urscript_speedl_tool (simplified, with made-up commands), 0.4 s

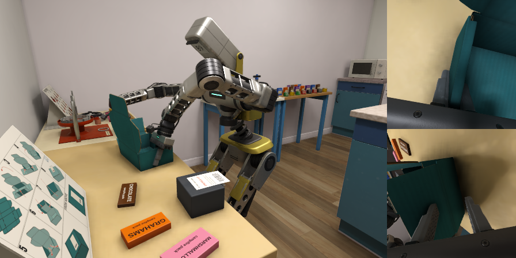R -350 347 1117, 47 60 -65, -36 80 48, 45. L -170 410 867, -33 91 -25, -60 0 80, 9. Base. Camera 432, 0 29 96, 100 2 0

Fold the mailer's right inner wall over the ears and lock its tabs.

right: speedl(in_tool([-0.001, -0.096, 0.095, -0.09, 0.14, -0.01]), a=5)
right: rq_move(151)
left: speedl(in_tool([0.000, 0.000, 0.000, 0.00, 0.00, 0.00]), a=5)
left: rq_move(235)
set_base([0.000, 0.000, 0.000])
